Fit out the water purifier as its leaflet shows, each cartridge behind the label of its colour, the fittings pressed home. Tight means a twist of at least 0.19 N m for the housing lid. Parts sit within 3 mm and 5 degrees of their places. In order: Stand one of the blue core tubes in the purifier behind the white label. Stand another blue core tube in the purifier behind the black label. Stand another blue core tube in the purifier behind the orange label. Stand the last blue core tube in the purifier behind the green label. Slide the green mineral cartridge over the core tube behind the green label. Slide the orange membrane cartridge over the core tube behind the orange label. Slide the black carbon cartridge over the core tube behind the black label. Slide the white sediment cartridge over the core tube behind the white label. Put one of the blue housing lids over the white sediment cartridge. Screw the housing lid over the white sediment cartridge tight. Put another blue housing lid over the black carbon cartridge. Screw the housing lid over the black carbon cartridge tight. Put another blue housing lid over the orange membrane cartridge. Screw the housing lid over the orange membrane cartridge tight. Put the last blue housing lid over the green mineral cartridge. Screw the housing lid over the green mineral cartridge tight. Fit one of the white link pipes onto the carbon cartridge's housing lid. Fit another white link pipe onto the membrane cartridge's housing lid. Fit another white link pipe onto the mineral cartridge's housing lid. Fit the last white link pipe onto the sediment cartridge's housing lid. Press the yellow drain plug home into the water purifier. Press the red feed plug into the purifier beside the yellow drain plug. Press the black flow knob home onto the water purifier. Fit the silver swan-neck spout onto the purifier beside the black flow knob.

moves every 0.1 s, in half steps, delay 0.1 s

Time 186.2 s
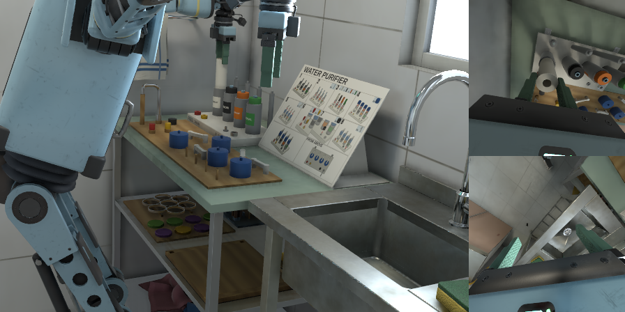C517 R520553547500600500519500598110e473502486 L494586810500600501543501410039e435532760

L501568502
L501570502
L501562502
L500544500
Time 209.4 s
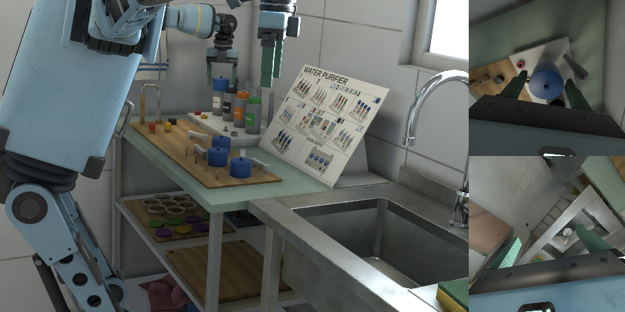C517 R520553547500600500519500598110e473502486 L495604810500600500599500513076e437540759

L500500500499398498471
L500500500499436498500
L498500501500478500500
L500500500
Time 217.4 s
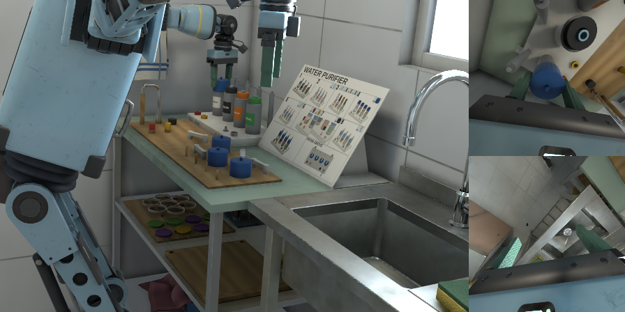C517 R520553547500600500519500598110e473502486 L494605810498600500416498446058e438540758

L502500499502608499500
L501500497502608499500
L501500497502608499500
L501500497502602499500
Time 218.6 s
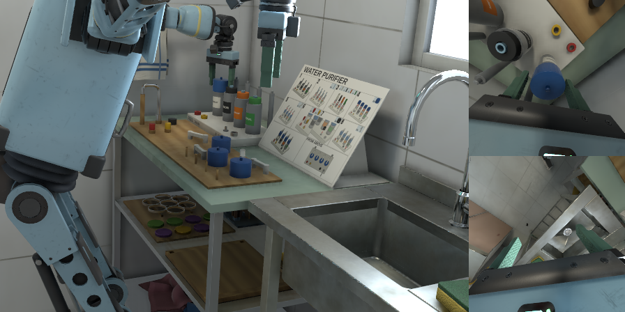C517 R520553547500600500519500598110e473502486 L495605810499600502419498558076e437541759

hold
hold
hold
L498480501
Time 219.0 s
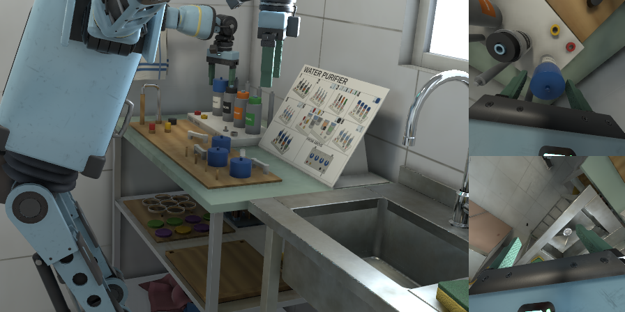C517 R520553547500600500519500598110e473502486 L495605810499600502419498559076e437541759

L499458498e489476506
L501436496
L499424485500496500504
L501432457499486498500
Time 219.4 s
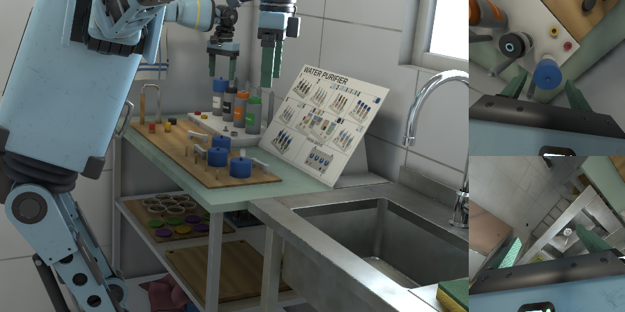C517 R520553547500600500519500598110e473502486 L495592808499600502419498558080e434535760

L502454429498472501500
L504478411498452501500
L506494404498436501500
L506506404497428499500
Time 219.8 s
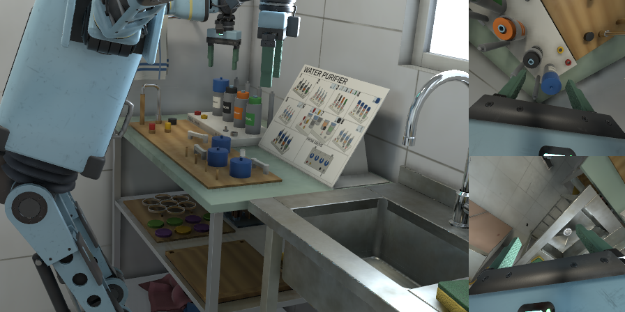C517 R520553547500600500519500598110e473502486 L495586791499600502404498529080e423533762

L507512406497422499500
L507516406497418499500
L505518409497416499500
L507520408496416499500
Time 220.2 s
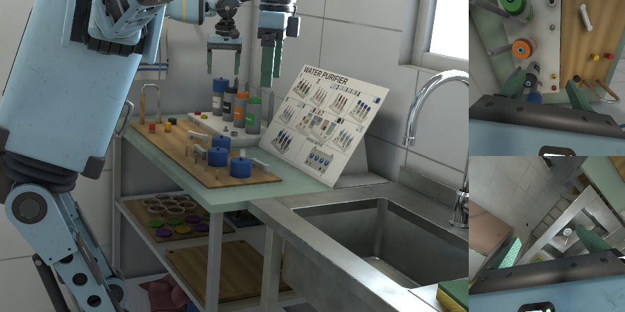C517 R520553547500600500519500598110e473502486 L496589771499600501405500469080e419534763

L508520410496416499500e502498499
L506520411498416501500
L506518411498416501500
L505522409498416501500
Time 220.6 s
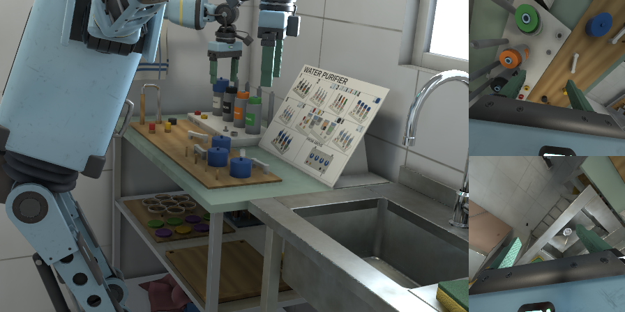C517 R520553547500600500519500598110e473501486 L497593751499600500441499419080e420535763

L508520410499416498500
L506522411499418498500
L507526406500420500500
L506534404500420500500e544512493
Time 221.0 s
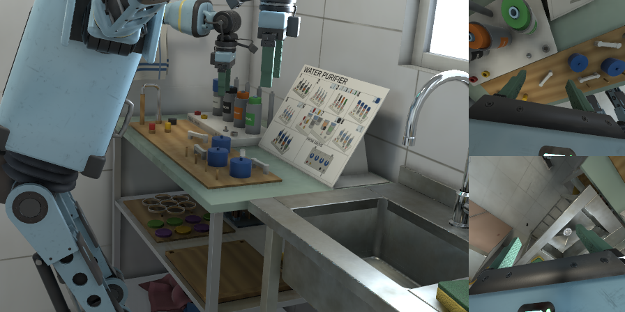C517 R520553547500600500519500598110e473501486 L498598731500600500499500400080e426538762

L508542404498426501500
L508558410498444501500
L506572421500462500500
L501568451500480500500
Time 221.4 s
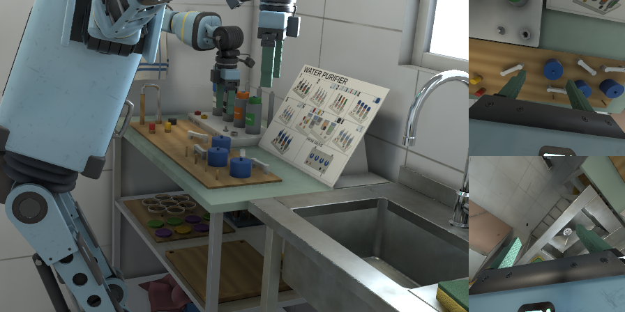C517 R520553547500600500519500598110e473502486 L499610711500600500541500409080e438544758

L501554480
L501534497
L500520500
L500508500
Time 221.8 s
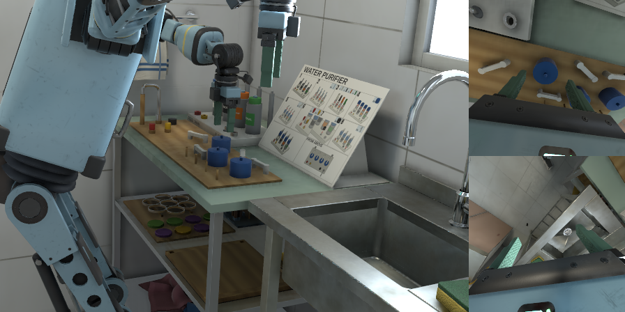C517 R520553547500600500519500598110e473502486 L499619709500600500543500410080e440547757

hold
hold
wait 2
L496514501
L494528502
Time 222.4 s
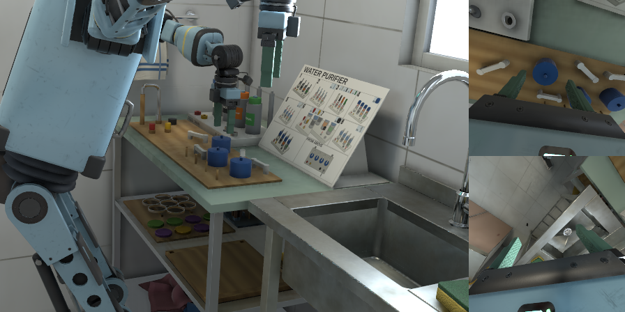C517 R520553547500600500519500598110e473502486 L499619709500600500543500410080e440548757

L494542502
L498546501e503512497
L497540499e505508496
L500526500
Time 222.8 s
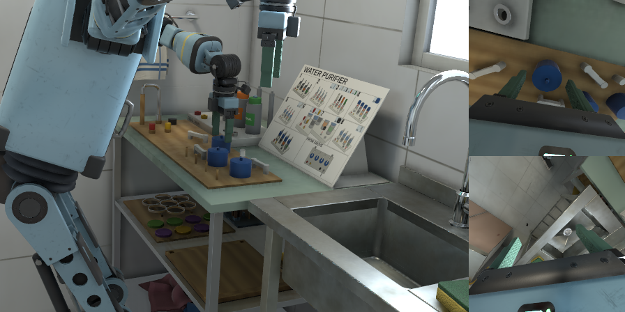C517 R520553547500600500519500598110e473502486 L497628709500600500543500410080e440551756

L500518500
L500512500
hold
hold
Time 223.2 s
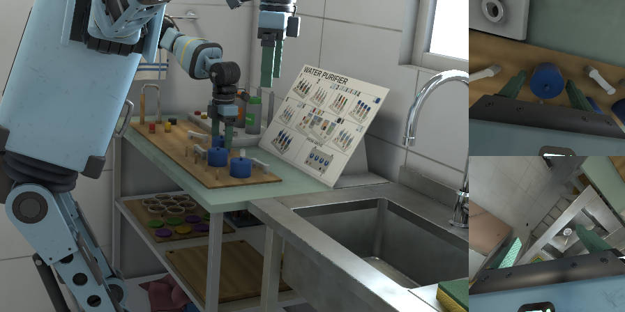C517 R520553547500600500519500598110e473502486 L497632709500600500543500410080e440552756

L500500500499500498460
L500500500499500498460
L500500500500500500460
L500500500500500500460
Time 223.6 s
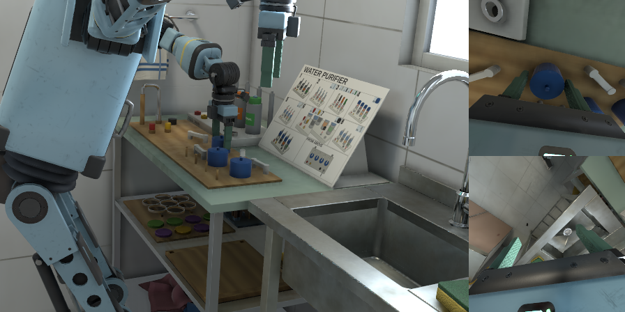C517 R520553547500600500519500598110e473502486 L497632709501600500543499410059e440552756

L500500500500500500490
L500500500500500500490
L500500500500500500490
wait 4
L500482500
L499458504500498500500
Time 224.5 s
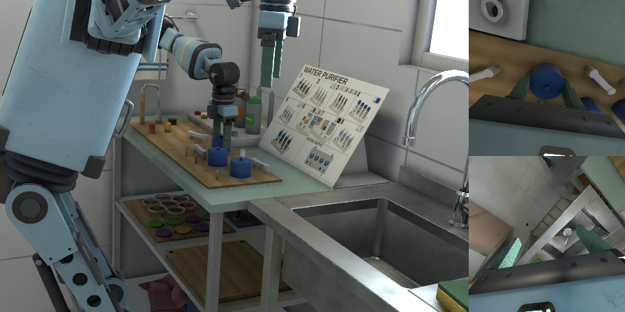C517 R520553547500600500519500598110e473502486 L497631709500600500543499410058e440551756

L500430517500494500500
L501410533500484500500
L502406559500460500500
L503412578499436503500
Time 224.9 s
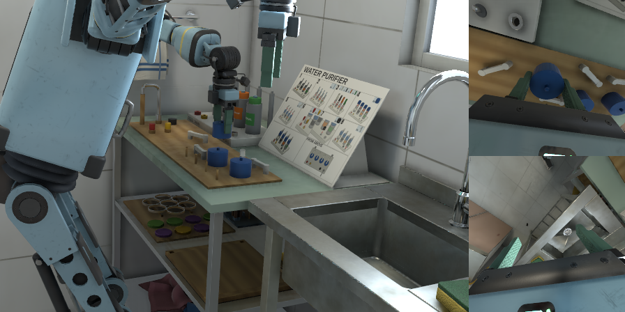C517 R520553547500600500519500598110e473502486 L498615714501600500552499414058e434544759

L504428588499420503500
L505442590500412500500
L503456586500410500500e473474508
L505462583500410500500
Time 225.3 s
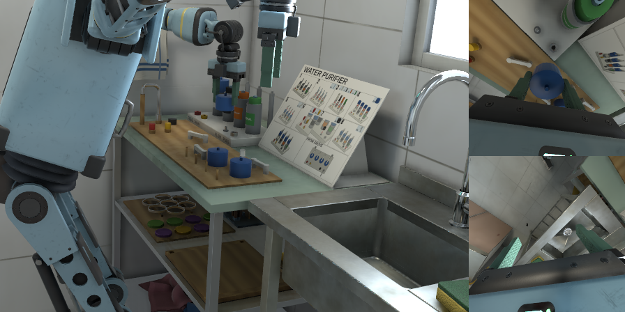C517 R520553547500600500519500598110e473502486 L499600733501600500592499460058e426538762

L505466583500410500500
L505470583500410500500
L504474582498410501500
L505474583500410500500
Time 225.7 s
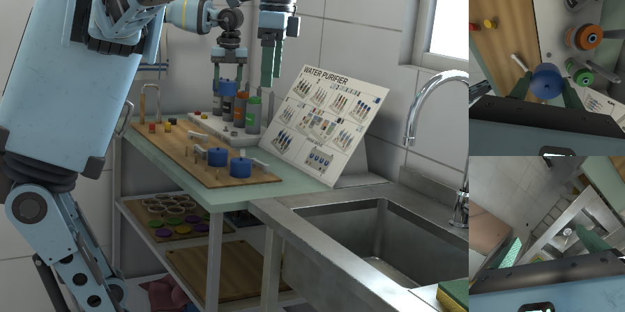C517 R520553547500600500519500598110e473502486 L501593751500600500596500527058e423536762

L505472585500410500500
L504474588500410500500
L505476592500410500500
L506478593500416500500
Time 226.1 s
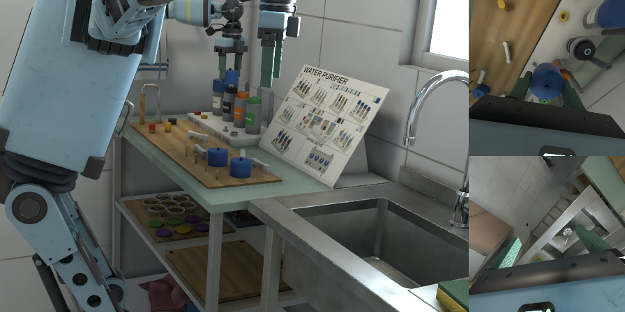C517 R520553547500600500519500598110e473502486 L502588770500600499557500582058e425535762

L505488592500436500500e530490495
L503502580502458499500
L504520552502478499500
L502534523
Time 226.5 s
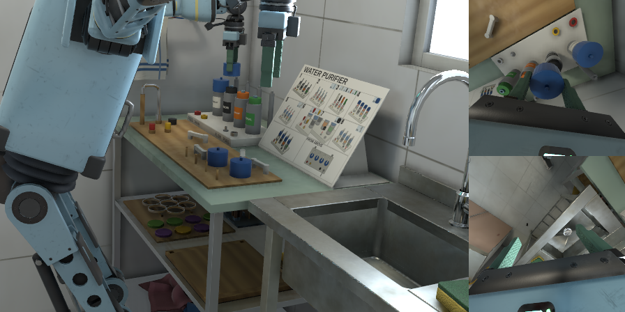C517 R520553547500600500519500598110e473502486 L503586789500600499517501599058e431535761

L503528508
L501516502
L500508500
L499504498
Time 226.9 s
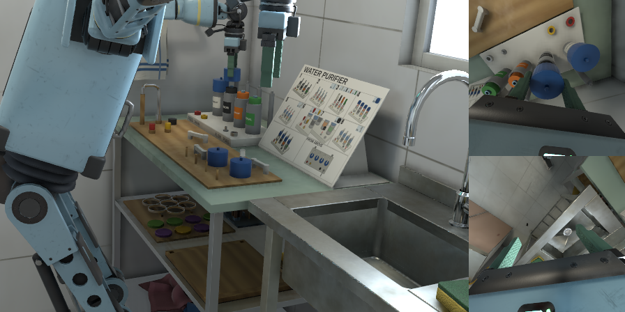C517 R520553547500600500519500598110e473502486 L504591790500600500516500599058e432536761

hold
hold
hold
L501512497504496501500
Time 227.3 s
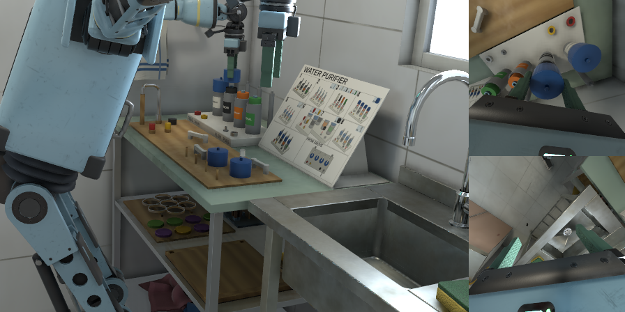C517 R520553547500600500519500598110e473502486 L504592790500600500516500599058e432536761

L501526496509490501500
L501534496511486502500
L501534496513484502500
L502528495509490501500
